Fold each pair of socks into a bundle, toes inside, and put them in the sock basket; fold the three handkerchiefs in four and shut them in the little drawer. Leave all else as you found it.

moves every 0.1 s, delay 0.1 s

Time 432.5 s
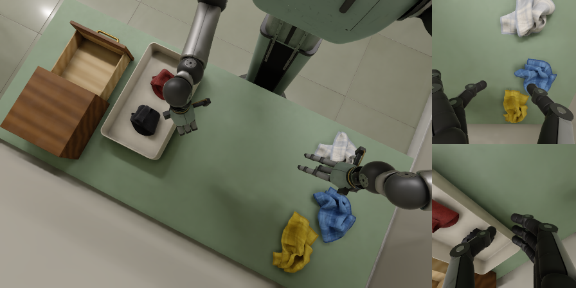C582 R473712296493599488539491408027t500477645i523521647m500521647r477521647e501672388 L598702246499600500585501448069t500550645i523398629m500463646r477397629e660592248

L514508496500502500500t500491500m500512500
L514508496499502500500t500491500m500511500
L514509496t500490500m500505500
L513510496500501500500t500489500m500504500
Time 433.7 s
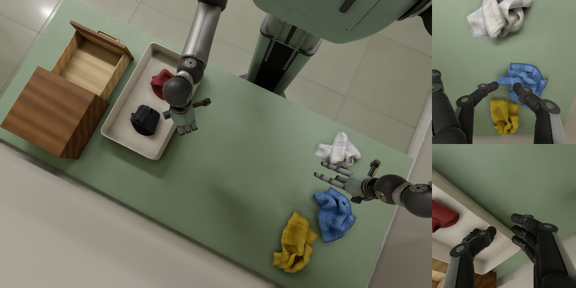C582 R473712296493599488539491408027t500477645i523521647m500521647r477521647e501672388 L615717239500600500581500441026t500525645i523397629m500481646r477398630e668595256

L512513495r500498498
L511513496500501500500r500498498
L510514495500502500500m500499500e500508501
L509515495
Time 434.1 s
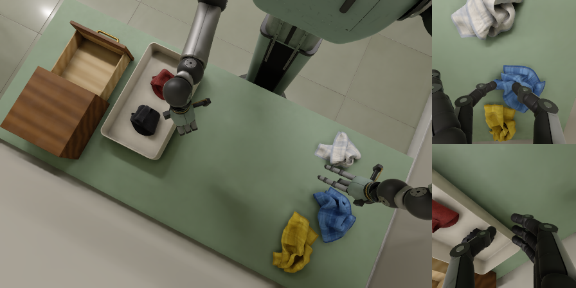C582 R473712296493599488539491408027t500477645i523521647m500521647r477521647e501672388 L620723236500600500580501440026t500523645i523397629m500479647r477399631e668596256

L509515497499501500500
L506514497499501500500
L504515499500501499500
L502515499500501500500
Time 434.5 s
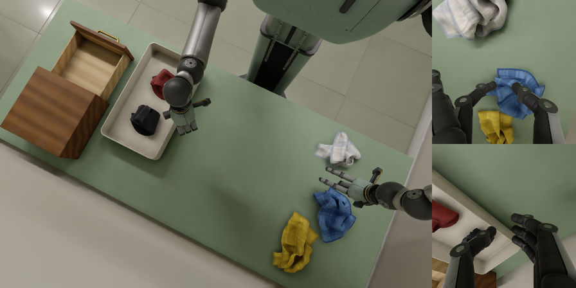C582 R473712296493599488539491408027t500477645i523521647m500521647r477521647e500673388 L624730234500600500579500439026t500523645i523397629m500479647r477399631e667600256

L502516500
L501516500
L501515500
L500512501
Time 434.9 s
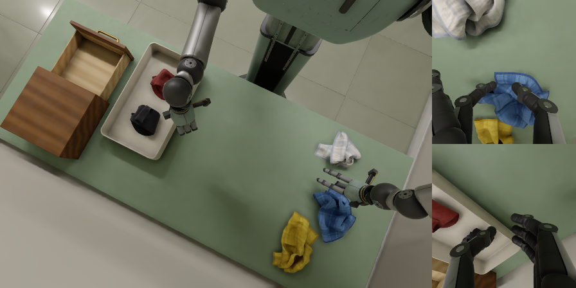C582 R473712296493599488539491408027t500477645i523521647m500521647r477521647e500673388 L625737233500600500579501438026t500523645i523397629m500479647r477399631e664603253

L500509501
L499505501
hold
hold
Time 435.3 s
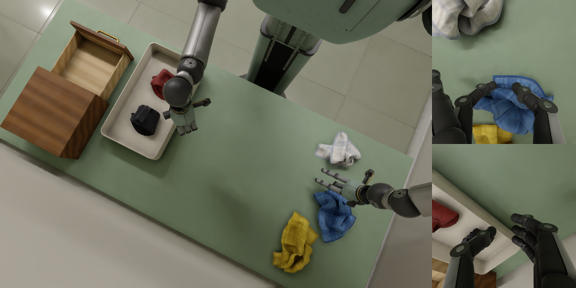C582 R473712296493599488539491408027t500477645i523521647m500521647r477521647e500673388 L625741233500600500578501438026t500523645i523397629m500479647r477399631e662606252

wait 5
L500500501
L500502501
L500505501
L500507500
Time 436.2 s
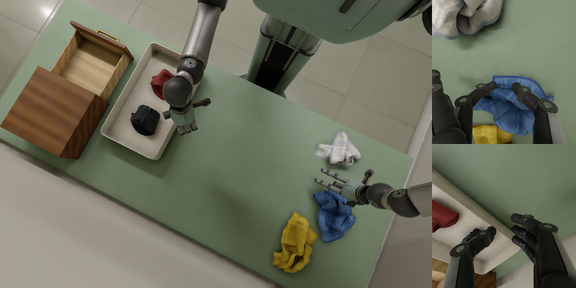C582 R473712296493599488539491408027t500477645i523521647m500521647r477521647e500673388 L625742233500600500578500438026t500523645i523397629m500479647r477399631e661606252

L500508500500500501500
L500508501
L500507500
L500507500501500500500
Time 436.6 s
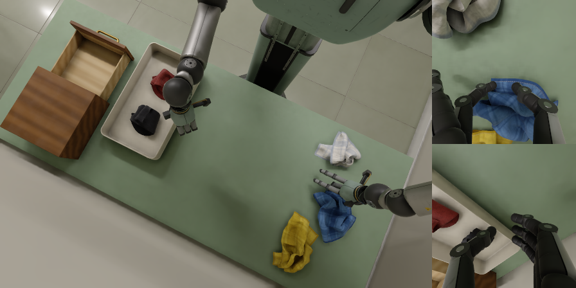C582 R473712296493599488539491408027t500477645i523521647m500521647r477521647e500673388 L625746233499600500578501438026t500523645i523397629m500479647r477399631e660608251

L500505501
L500503501
L500501501
L499501501500500501500
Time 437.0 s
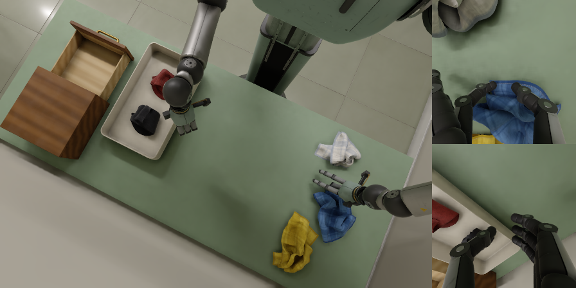C582 R472712296493599488539491408027t500477645i523521647m500521647r477521647e500673388 L625748232499600501578502438025t500522645i523397629m500479647r477399631e658610250

hold
hold
Lt500497500m500504500
Lt500495500m500505500
Lm500505500
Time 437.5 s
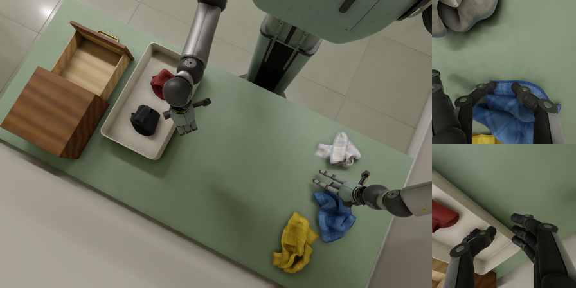C582 R473712296493599488539491408027t500477645i523521647m500521647r477521647e500673388 L625748232498600501579502438025t500522645i523397629m500480647r477399631e658610250

Lt500495500m500505500
L499501502t500495500m500505500
Lt500495500m500505500
Lt500495500m500506500
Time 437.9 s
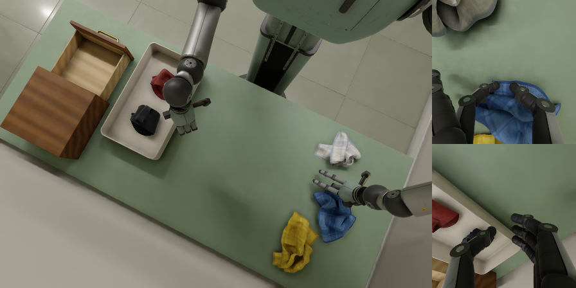C582 R473712296493599488539491408027t500477645i523521647m500521647r477521647e500673388 L625748232498600501578502438015t500518645i523397629m500485647r477399631e658610250

Lt500495500m500506500r500498498
Lt500495500m500505500
Lt500495500m500506500
Lt500495500m500505500
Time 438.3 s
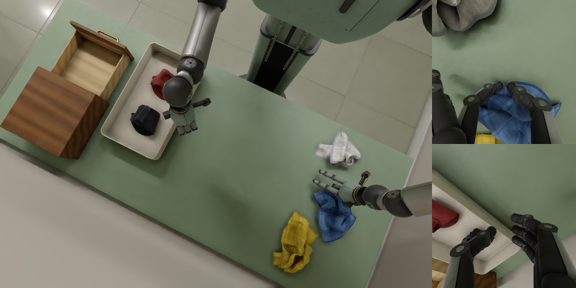C582 R473712296493599488539491408027t500477645i523521647m500521647r477521647e500673388 L625748232498600501578502438004t500514645i523397629m500492647r477400631e658610250

Lt500495500m500506500
Lt500495500m500506500
Lt500494499m500502499
Lt500492497i500501501m500512495r500498498
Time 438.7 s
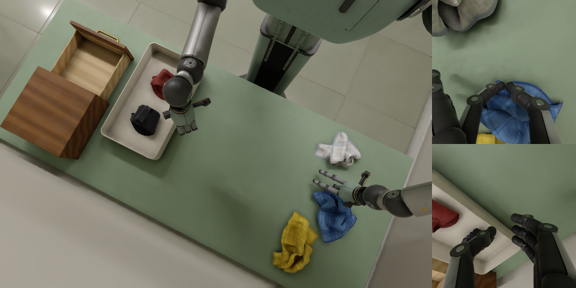C582 R472712296494599488539491408027t500477645i523521647m500521647r477521647e500673388 L625748232498600501578502438000t500512646i523397629m500495648r477400631e658610250

Lt500481491i500505505m500527484r500501500
Lt500473484i500506505m500540471r500504503
Lt500471482i500506505m500542468r500505504
Li500506505r500504503
